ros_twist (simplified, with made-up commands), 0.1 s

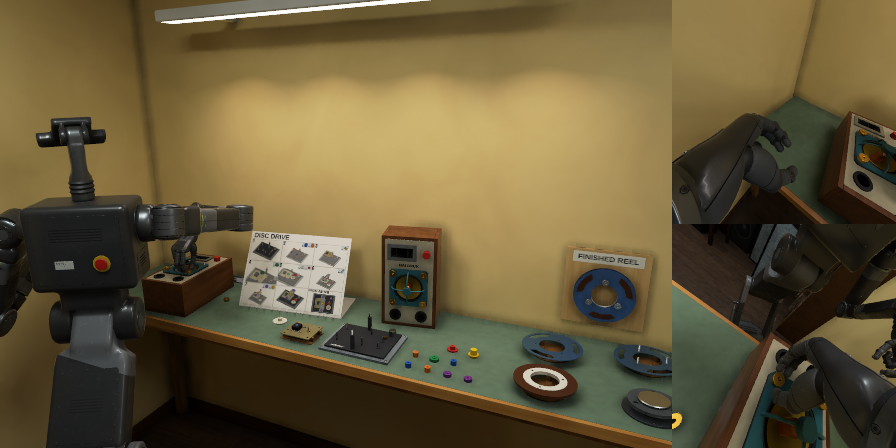R 423 -172 156, 0 1 -100, -86 52 0, 24, tips 15 28 124, 24 66 125, 7 66 125, -10 40 66, -22 39 60. L 404 131 221, 24 -66 -71, -94 -35 0, 29, tips 15 -25 124, 24 -68 125, 6 -69 126, -10 -40 66, -21 -39 60. Base. Camera -1505 -610 836, 96 -7 -26, -8 -100 -2

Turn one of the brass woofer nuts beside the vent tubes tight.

right_twist: {linear: {x: -0.007, y: -0.004, z: -0.009}, angular: {x: 0.00, y: 0.00, z: 0.00}}
right_gripper: {position: 0.017}
right_thumb: {thumb_x: 0.001, thumb_y: 0.019, thumb_z: 0.000}
right_index: {index_x: 0.001, index_y: 0.012, index_z: 0.001}
right_middle: {middle_x: 0.000, middle_y: 0.017, middle_z: 0.001}
right_ring: {ring_x: 0.000, ring_y: 0.000, ring_z: 0.000}
right_little: {little_x: 0.000, little_y: 0.000, little_z: 0.000}
left_twist: {linear: {x: -0.005, y: -0.001, z: 0.002}, angular: {x: 0.00, y: 0.00, z: 0.00}}
left_gripper: {position: 0.029}
left_thumb: {thumb_x: 0.000, thumb_y: 0.000, thumb_z: 0.000}
left_index: {index_x: 0.000, index_y: 0.000, index_z: 0.000}
left_middle: {middle_x: 0.000, middle_y: 0.000, middle_z: 0.000}
left_ring: {ring_x: 0.000, ring_y: 0.000, ring_z: 0.000}
left_little: {little_x: 0.000, little_y: 0.000, little_z: 0.000}
cmd_vel: {linear: {x: 0.000, y: 0.000}, angular: {z: 0.00}}
